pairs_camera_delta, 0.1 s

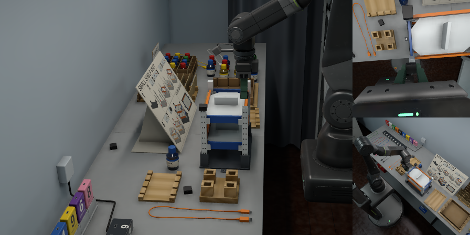R 222 -79 1697, 5 91 42, 16 -42 89, 26. Base. Camera 936, -5 -91 -42

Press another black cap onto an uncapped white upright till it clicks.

position x=+2 y=+12 z=+9 rotation rx=+0.2 ry=+0.0 rz=-0.2 grip=-25 | base forward=+0 left=+0 turn_left=+0.0
